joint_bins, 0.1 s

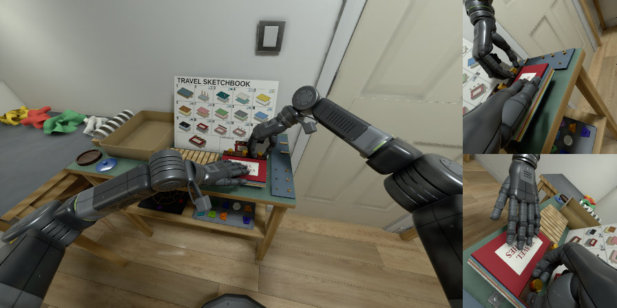R joints 94 26 -73 66 112 -77 -56, 590 -66 878, 0 5 -100, -5 100 5, 22, tips 15 28 124, 23 65 126, 6 65 125, -10 40 66, -21 39 60. L joints 66 41 -57 126 54 -72 26, 454 56 831, 9 -8 -99, -67 73 -12, 30, tips 56 -104 75, 27 -143 96, 5 -154 102, -18 -145 98, -40 -123 85. Torso joints 174. Base. Head 4 33. Camera 171 7 1260, 73 6 -68, 7 -100 -1

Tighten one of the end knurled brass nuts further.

128 128 128 128 128 128 128 61 128 128 128 128 128 128 128 128 128 128 128 128 128 128 128 128 128 128 128 128 128 128 39 128 128 128 128 128 128 127 128 127 128 128 128 128 128 128 128 128 128 128 128 128
